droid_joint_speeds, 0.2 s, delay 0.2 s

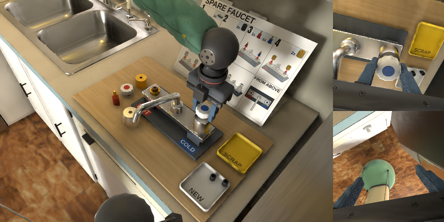R joints -7 27 -11 132 28 -115 29, 467 -276 981, 0 0 -100, 0 -100 0, 110. L joints 84 16 -106 86 -95 72 -96, 792 -79 1058, 0 0 -100, 22 -97 0, 45. Torso joints 943. Base. Camera 451 -398 1575, 37 54 -75, 85 -53 3

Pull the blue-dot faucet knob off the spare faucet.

[0.00, 0.00, 0.00, 0.00, 0.00, 0.00, 0.00, 0.00, 0.05, 0.02, 0.03, 0.04, 0.04, 0.05, 0.01, 0.69, 0.000, 0.000, 0.000, 0.00]
